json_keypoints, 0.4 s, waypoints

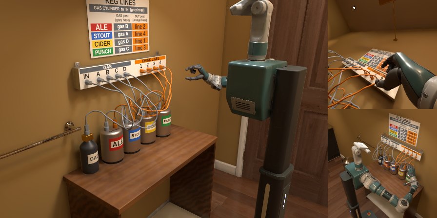R 553 -174 426, 55 83 -13, -14 24 96, 26, tips 15 19 124, 15 75 125, 7 44 74, -10 40 66, -21 39 60. Base. Camera -442 1031 727, 67 -67 -32, -71 -71 1
{"arm": {"points": [487.5, -273.3, 441.6, 556.5, -179.7, 403.9, 550.1, -168.5, 448.0], "thumb": [15.1, 18.6, 124.5], "index": [15.3, 75.3, 124.9], "middle": [6.5, 43.7, 74.3], "ring": [-9.9, 40.2, 66.1], "little": [-21.0, 39.2, 59.7]}, "base": [0.0, 0.0, 0.000]}

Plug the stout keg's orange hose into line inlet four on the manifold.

{"arm": {"points": [442.8, -275.0, 431.8, 511.1, -180.8, 394.4, 504.6, -169.8, 438.4], "thumb": [15.5, 18.7, 124.7], "index": [15.3, 75.2, 124.9], "middle": [6.5, 43.7, 74.4], "ring": [-9.9, 39.9, 65.4], "little": [-20.7, 39.1, 59.7]}, "base": [0.1, 0.0, 0.000]}
